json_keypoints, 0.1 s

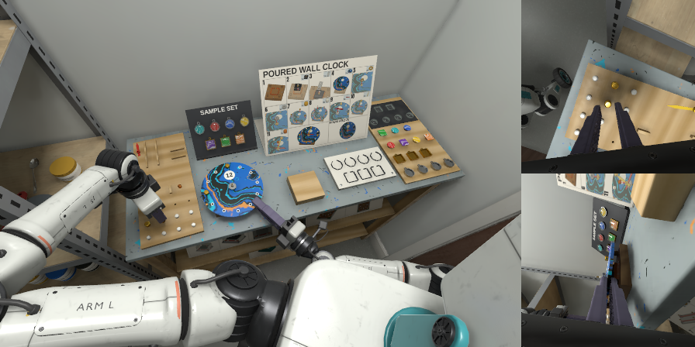R 336 309 42, 39 92 0, 0 0 -100, 6. L 184 561 62, 0 0 -100, 39 92 0, 27. Base. Camera 23 207 744, 51 16 -85, 36 -93 4
{"right": {"points": [289.1, 198.8, 42.3, 335.9, 309.3, 55.4, 335.9, 309.4, 29.6]}, "left": {"points": [183.8, 560.7, 181.9, 193.0, 582.3, 62.0, 175.0, 539.3, 61.9]}, "base": [0.0, 0.0, 0.000]}

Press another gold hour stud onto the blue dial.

{"right": {"points": [289.1, 199.0, 42.1, 335.9, 309.4, 52.3, 336.0, 309.4, 32.3]}, "left": {"points": [184.2, 560.6, 176.9, 193.1, 582.4, 57.0, 175.1, 539.5, 56.9]}}
